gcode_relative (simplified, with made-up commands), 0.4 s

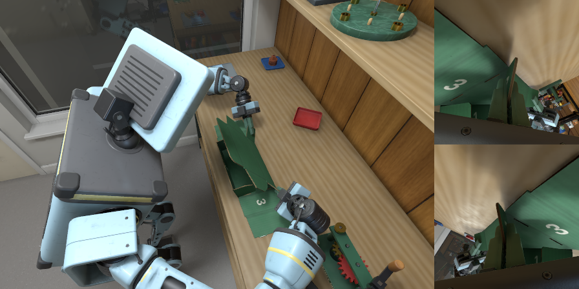R 585 -137 44, 1 75 -66, -73 -45 -52, 2. L 585 158 44, 1 -75 -66, 73 -45 52, 2. Base. Camera 294 -489 816, 14 62 -77, 97 -26 -4

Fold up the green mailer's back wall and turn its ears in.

T1 G91 G1 X4.9 Y-3.1 Z-2.4 A-3.0 B21.5 C-20.1 S0.0
T2 G91 G1 X4.4 Y3.2 Z-2.6 A3.0 B21.3 C20.0 S0.0
